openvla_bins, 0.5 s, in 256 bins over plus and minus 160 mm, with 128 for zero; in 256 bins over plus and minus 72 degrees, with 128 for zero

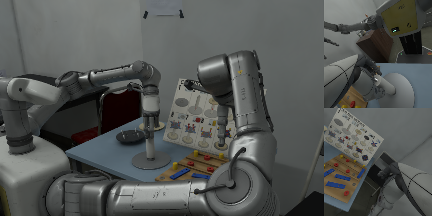R 200 78 932, 4 95 31, 68 -26 68, 104, tips 9 -10 133, 25 112 135, 7 113 135, -11 113 131. L -50 97 1275, 4 95 32, -7 -32 95, 37, tips 14 -23 134, 26 -76 135, 7 -76 135, -11 -45 63. Base. Camera 611, -5 -95 -31

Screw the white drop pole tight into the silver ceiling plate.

128 128 128 128 128 128 255 128 128 128 128 128 128 128 128 128 128 128 128 129 128 129 124 32 96 92 128 126 128 127 127 128 128 128 128 128 129 132 128 128 128
